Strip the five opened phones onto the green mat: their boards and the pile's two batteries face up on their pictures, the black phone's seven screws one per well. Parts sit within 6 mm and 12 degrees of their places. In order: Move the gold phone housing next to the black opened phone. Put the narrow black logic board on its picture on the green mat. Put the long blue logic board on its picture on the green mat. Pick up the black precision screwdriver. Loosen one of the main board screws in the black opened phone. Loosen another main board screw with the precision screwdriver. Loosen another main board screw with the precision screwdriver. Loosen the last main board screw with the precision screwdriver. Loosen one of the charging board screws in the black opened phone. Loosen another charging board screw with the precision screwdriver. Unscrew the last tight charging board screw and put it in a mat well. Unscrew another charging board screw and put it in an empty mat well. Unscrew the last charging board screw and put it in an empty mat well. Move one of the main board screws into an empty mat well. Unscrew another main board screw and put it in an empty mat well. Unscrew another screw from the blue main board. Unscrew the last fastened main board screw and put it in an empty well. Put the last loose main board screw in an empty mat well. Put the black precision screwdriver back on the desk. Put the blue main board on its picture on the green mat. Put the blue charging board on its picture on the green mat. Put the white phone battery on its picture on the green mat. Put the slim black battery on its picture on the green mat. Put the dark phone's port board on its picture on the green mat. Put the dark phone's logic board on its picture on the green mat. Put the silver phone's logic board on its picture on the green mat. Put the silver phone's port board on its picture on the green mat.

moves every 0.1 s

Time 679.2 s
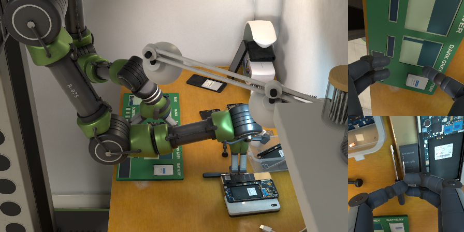C536 R544754534500600500504500400000t500494628i512505630m488505630e459710514 L483749563487599498599513510049t500534630i512468631m488468630e422716628

hold
hold
Rt500501499
Rt500499500i500501500m500501500
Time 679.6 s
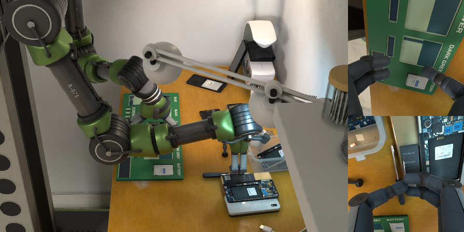C536 R544753534500600500504500400000t500494628i512505630m488505630e460710514 L483749563487599498599513510049t500534630i512468631m488468630e422716628

Rt500496500i500504500m500504500
Rt500494501i500505501m500506501
Ri500505501
hold
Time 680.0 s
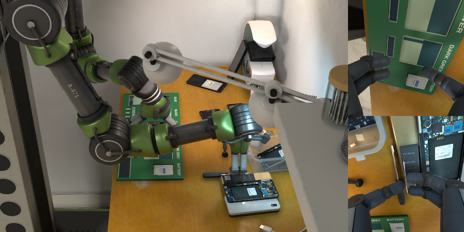C536 R544753534500600500504500400004t500489629i512510631m488510631e460710514 L483749563487599498599513510049t500534630i512468631m488468630e422716628

Rm500501500
R499498500
R499495500
R499490500
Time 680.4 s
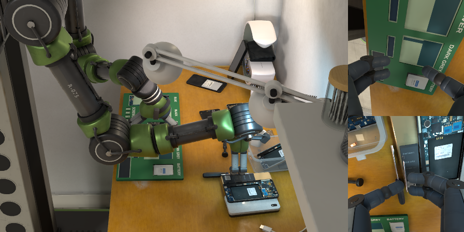C536 R544753534500600500505500400005t500488629i512511631m488511631e460710514 L483749563487599498599513510049t500534630i512468631m488468630e422716628

R499485500
R499481500
R499480500
R499484500
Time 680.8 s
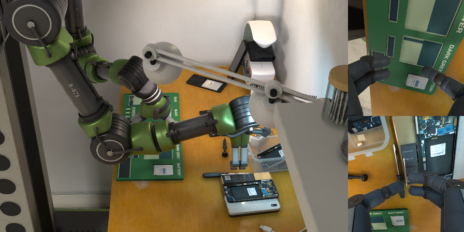C536 R544747534500600500505500400005t500488629i512511631m488511631e460710514 L483749563487599498599513510049t500534630i512468631m488468630e422716628

hold
hold
hold
hold
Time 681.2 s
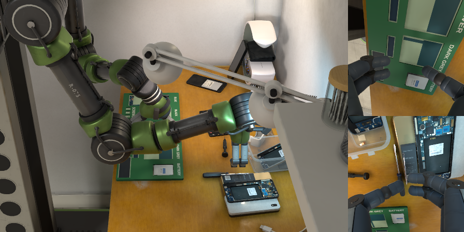C536 R544746534500600500504500400005t500488629i512511631m488511631e461710514 L483749563487599498599513510049t500534630i512468631m488468630e422716628

R499505500
R499510500499499500500
R499513500
R499512500
